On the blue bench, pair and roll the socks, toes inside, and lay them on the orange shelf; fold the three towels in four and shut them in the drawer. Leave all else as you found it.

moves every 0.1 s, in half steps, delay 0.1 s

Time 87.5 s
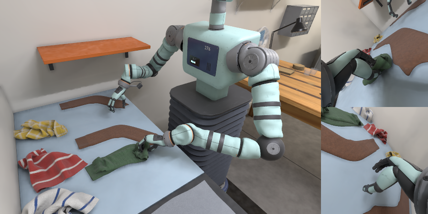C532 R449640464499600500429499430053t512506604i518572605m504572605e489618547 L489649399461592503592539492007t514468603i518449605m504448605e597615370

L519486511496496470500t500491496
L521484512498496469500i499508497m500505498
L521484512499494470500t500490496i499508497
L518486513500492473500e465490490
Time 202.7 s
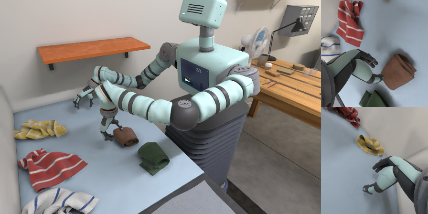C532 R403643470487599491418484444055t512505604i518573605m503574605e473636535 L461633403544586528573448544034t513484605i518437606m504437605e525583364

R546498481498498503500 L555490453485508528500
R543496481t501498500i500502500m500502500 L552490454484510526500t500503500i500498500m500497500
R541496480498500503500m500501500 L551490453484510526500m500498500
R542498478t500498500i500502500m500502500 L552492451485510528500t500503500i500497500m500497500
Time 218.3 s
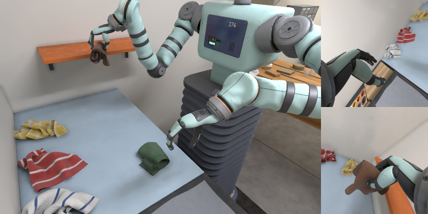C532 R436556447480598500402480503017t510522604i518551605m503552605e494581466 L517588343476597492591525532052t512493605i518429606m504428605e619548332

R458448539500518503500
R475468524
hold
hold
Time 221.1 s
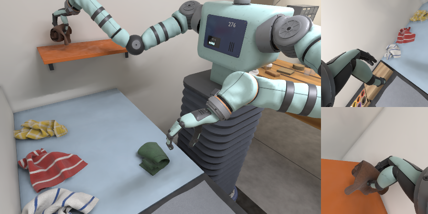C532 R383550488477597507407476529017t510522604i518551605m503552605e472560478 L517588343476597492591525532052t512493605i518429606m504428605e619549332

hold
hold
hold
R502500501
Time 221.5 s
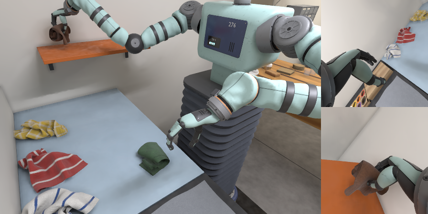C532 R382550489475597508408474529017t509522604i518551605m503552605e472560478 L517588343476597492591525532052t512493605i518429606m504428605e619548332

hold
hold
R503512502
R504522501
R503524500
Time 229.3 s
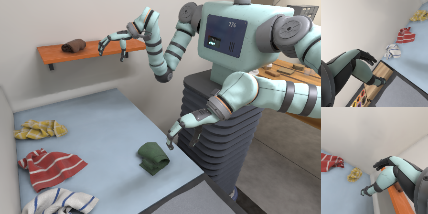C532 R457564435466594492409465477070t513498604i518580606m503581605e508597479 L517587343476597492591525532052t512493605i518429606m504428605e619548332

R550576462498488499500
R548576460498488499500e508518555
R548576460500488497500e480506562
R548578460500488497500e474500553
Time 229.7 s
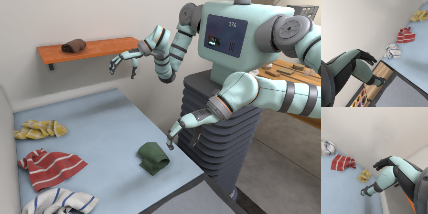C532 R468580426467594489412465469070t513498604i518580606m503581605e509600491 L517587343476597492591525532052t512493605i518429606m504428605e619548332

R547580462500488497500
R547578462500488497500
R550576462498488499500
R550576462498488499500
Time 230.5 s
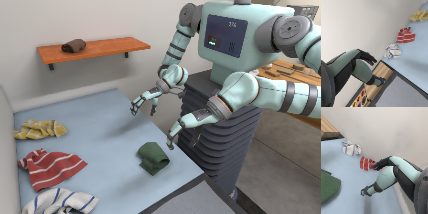C532 R489614408470594483418465454070t513498604i518580606m503581605e512602497 L517587343476597492591525532052t512493605i518429606m504428605e619548332

R539562469i500500499e502498484
R532550476i500501500m500499500
R527544480t500501500i500499500
R526544481
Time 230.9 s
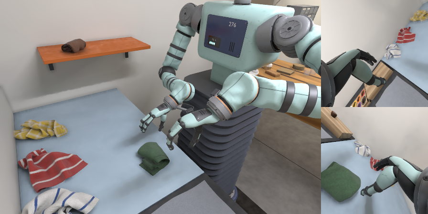C532 R497626401470594483420466451071t513498604i518581605m503581605e514602492 L517588343476597492591525532052t512493605i518429606m504428605e619548332

R526544481500498497500
R527544480t500501500m500499500
R525544479e511500474
R526542481e510498475
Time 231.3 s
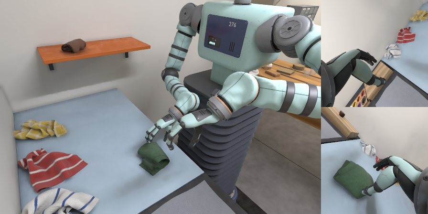C532 R503636396472594483420467450068t513499605i518580605m503580605e517603487 L517588343476597492591525532052t512493605i518429606m504428605e619549332

R515534489
R504528498
R500524503501500498500
R500522503
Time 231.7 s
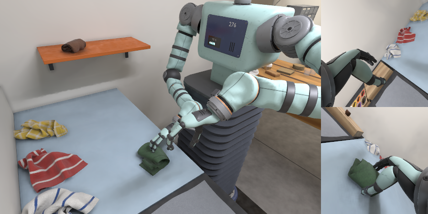C532 R505643394472594483420467450068t513499605i518580605m503579605e518602485 L517588343476597492591525532052t512493605i518429606m504428605e619548332

R500522503
R500522503t500502500i500498500m500497500
R500516500499500502500i500499500m500499500
R497508498498500503500t500506500i500496500m500498500
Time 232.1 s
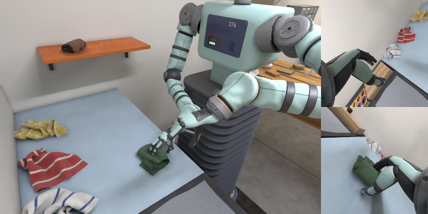C532 R505648394472594483420467450066t513500605i518579605m503578605e519602485 L517588343476597492591525532052t512493605i518429606m504428605e619548332

R496504499497500505500t500504500i500496500m500495500
R494504501497500505500t500505500i500496500
R493506500497500505500t500505500i500495500m500495500
R494506498497500505500t500505500i500493500m500495500
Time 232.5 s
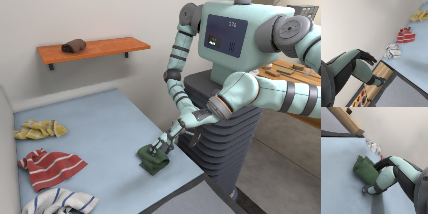C532 R504648393469593481421463451056t512505604i518575605m503574605e518602484 L517587343476597492591525532052t512493605i518429606m504428605e619548332

R496506499497500505500t500505500i500495500m500495500
R496506499497500505500t500505500i500494500m500493500
R494506498497500505500t500504500i500495500m500495500
R494506498497500505500t500507500i500493500m500493500
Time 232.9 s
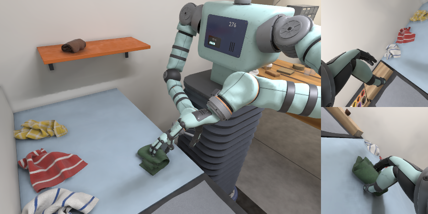C532 R504648392466592479422460452046t512511604i518569605m504569605e518602484 L517587343476597492591525532052t512493605i518429606m504428605e619548332

R496506499498502506500t500504500m500495500
R494506498497502508500t500506500i500493500m500493500
R493506500497500505500t500503500
R494504501497500505500t500505500i500493500m500493500
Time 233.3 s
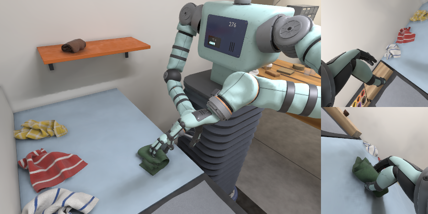C532 R503649392462589477424455453034t512517604i518563606m504563605e519602483 L517587343476597492591525532052t512493605i518429606m504428605e619548332

R496504499497500505500t500509500i500494500m500495500
R496506499497500505500t500511500i500492500m500493500
R496506499497500505500t500510500m500489500
R494506498497500505500t501504500i500492500m500494500
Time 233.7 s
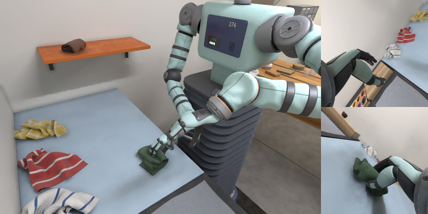C532 R502649391458587474426451454022t512523605i518558606m504558606e519602483 L517587343476597492591525532052t512493605i518429606m504428605e619548332

R494506498498500503500t500501500i500491499m500499499
R494508501498500503500i500491499
Rt500505499i500494498m500496499e493498495
Rt501511497i499492497m500494499
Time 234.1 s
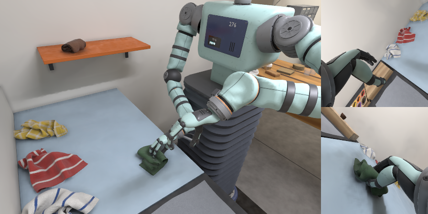C532 R501649391455585472427448456020t512522605i518553607m504557605e518601482 L517587343476597492591525532052t512493605i518429606m504428605e619548332

R497506500t502516495i499489496m500492498
Rt502516495i499488496
hold
hold
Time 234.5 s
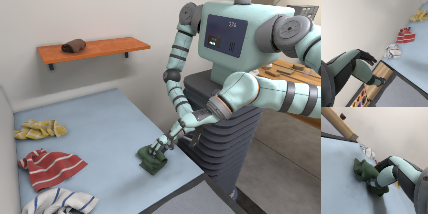C532 R501649391455585472427447456014t513527604i518553606m503555606e518601482 L517587343476597492591525532052t512493605i518429606m504428605e619548332

Rt501513496
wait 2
R499500502502500497500
R497488500505500493500
R497480500506500492500
R499478502506500492500
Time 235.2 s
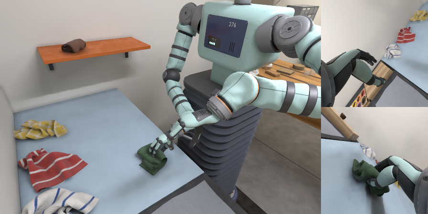C532 R500646390459588475426452454013t512527604i518552606m503553605e517601483 L517588343476597492591525532052t512493605i518429606m504428605e619548332

R499476502504500491500
R499474502504500491500
R495468504505502493500
R490456507503506495500e495500504
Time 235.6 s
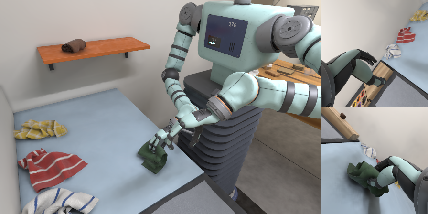C532 R500640391465591478422458453013t512527604i518552606m503553605e516601484 L517587343476597492591525532052t512493605i518429606m504428605e619548332

R489450509503506495500
R489450509503506495500
R489450509502508494500
R490450510501508496500
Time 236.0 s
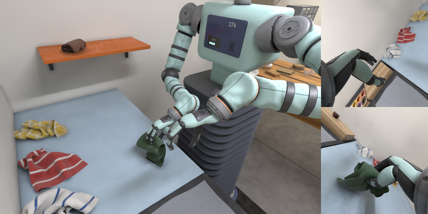C532 R497628393468593482418463456013t512527604i518551606m503553605e517602485 L517587343476597492591525532052t512493605i518429606m504428605e619548332

R489448509502506497500e505498493
R489450509503506495500e503498490
R489450509503506495500e509498487
R487450511503506495500e513500485
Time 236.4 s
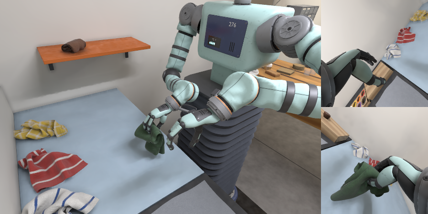C532 R495616395471595486415468459013t512527604i518551606m503553605e518602483 L517588343476597492591525532052t512493605i518429606m504428605e619549332

R482446519502508497500e511500488
R470444532501512498500e507500493
R463440538501512498500e506500495
R460440538501512498500e499496492
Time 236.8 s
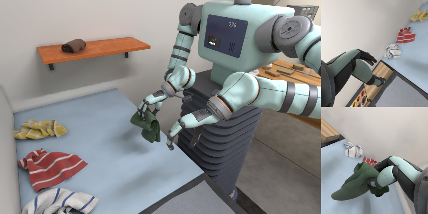C532 R489603400473596489411471465013t512527604i518551606m503553605e520602481 L517587343476597492591525532052t512493605i518429606m504428605e619548332

R460442538501512498500e485492490
R462442539501512498500e482490487
R461440541501514498500e481488482
R462440539501514498500e482486477
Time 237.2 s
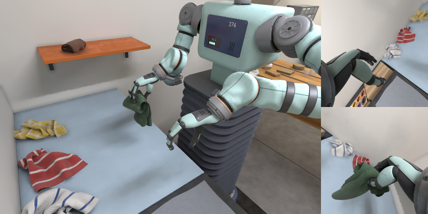C532 R480590409474596492408473473013t511527604i518551606m503553605e516600478 L517588343476597492591525532052t512493605i518429606m504428605e619548332

R462440539501512498500e479484475
R462440539501512498500e476480475
R462440539501512498500e475478473
R460440538501512498500e476474468
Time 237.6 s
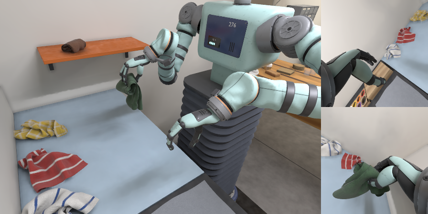C532 R471576418475597495405475481013t511527604i518551606m503553605e511595473 L517587343476597492591525532052t512493605i518429606m504428605e619548332

R460440538501512498500e478474465
R462440539500512500500e484470461
R465446542500514500500
R469454544502514501500
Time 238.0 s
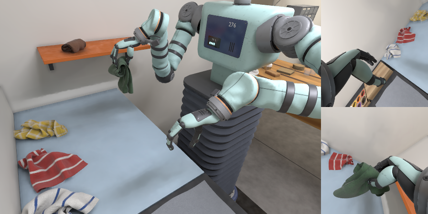C532 R463563426477597497403476490013t511527604i518551606m503553605e508590465 L517588343476597492591525532052t512493605i518429606m504428605e619549332

R471460548502514501500
R471460548502514501500
R469460547502514501500
R469460547502514501500
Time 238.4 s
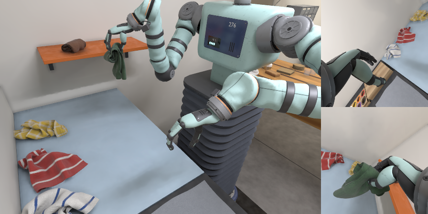C532 R456553436476597500403476500013t510527604i518551606m503553605e507584458 L517588343476597492591525532052t512493605i518429606m504428605e619549332

R471460548499514502500
R471460548499514502500
R478474534502512501500
R492490514
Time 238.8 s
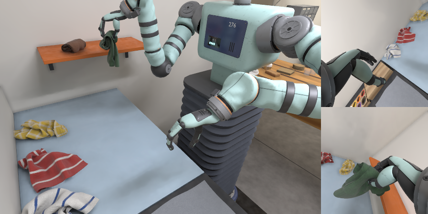C532 R449545445477597502403477509013t510527604i518551606m503553605e502577454 L517588343476597492591525532052t512493605i518429606m504428605e619549332

hold
hold
hold
hold
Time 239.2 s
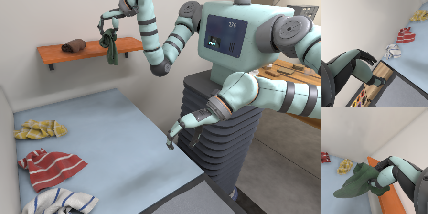C532 R449545446476597503403476509013t510527604i518551606m503553605e502577454 L517588343476597492591525532052t512493605i518429606m504428605e619549332

hold
hold
hold
hold
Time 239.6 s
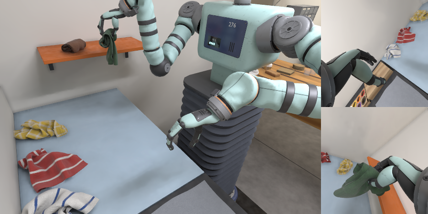C532 R449545446476597503403476509013t510527604i518551606m503553605e502577454 L517588343476597492591525532052t512493605i518429606m504428605e619549332

hold
hold
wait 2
R498500506
R487492515
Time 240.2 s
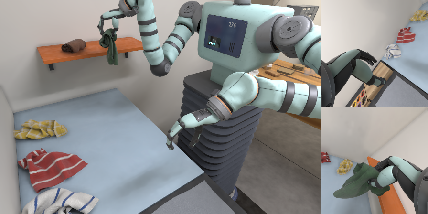C532 R449545446476597503403476509013t510527604i518551606m503553605e502577454 L517588343476597492591525532052t512493605i518429606m504428605e619549332

R468482531500502500500e482478494
R451472551499504502500e473466490
R436462572499506502500e463452490
R425456594500508503500e455440490
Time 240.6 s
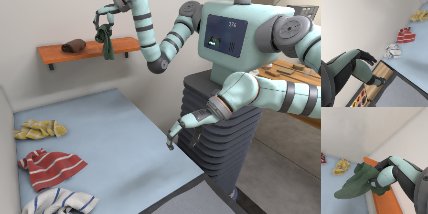C532 R441539454476597503404476511013t510527604i518551606m503553605e496570453 L517588343476597492591525532052t512493605i518429606m504428605e619549332

R422456616500512503500e453430493
R426468634500514503500e455426495
R436486644502514504500e461426497
R449506643502514504500e470432498
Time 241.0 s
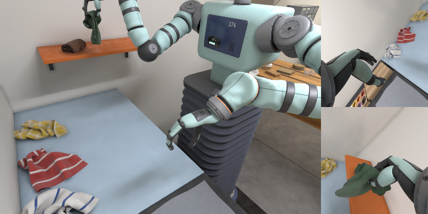C532 R424531480476597504405476519013t510527604i518551606m503553605e486553451 L517588343476597492591525532052t512493605i518429606m504428605e619549332

R465524632503514502500e478436497
R479538613503514502500e486446495
R490546589503510502500e493456495
R498542565e496462495
